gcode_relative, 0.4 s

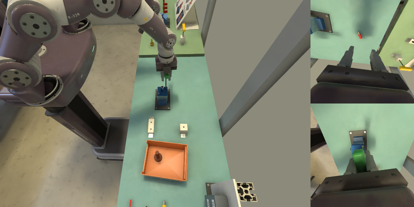R 482 36 1024, 0 -1 -100, 99 11 0, 24. L 463 258 1049, 19 3 -98, 1 100 3, 50. Base. Camera 479 -482 1602, -7 53 -85, 100 4 -6

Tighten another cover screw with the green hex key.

T1 G91 G1 X1.5 Y-0.2 Z0.0 A0.4 B0.1 C47.0 S0.0
